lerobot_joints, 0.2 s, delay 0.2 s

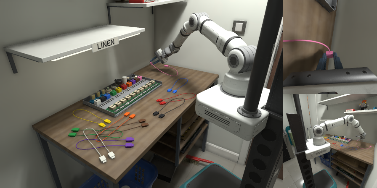R joints 18 68 66 85 36 -32, 860 -126 89, 70 39 -60, 47 37 80, 21. Torso joints 586. Base. Camera -374 918 651, 71 -53 -47, -61 -79 -4
{"j1.pos": 18.3, "j2.pos": 67.8, "j3.pos": 66.1, "j4.pos": 85.2, "j5.pos": 36.1, "j6.pos": -32.3, "grip.pos": 19, "t1.pos": 586.0, "forward.pos": 0.0, "left.pos": 0.0, "turn_left.pos": 0.0}

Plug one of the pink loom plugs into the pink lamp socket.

{"j1.pos": 14.4, "j2.pos": 64.0, "j3.pos": 76.8, "j4.pos": 107.7, "j5.pos": 34.9, "j6.pos": -18.0, "grip.pos": 0, "t1.pos": 586.0, "forward.pos": 0.0, "left.pos": 0.0, "turn_left.pos": 0.0}
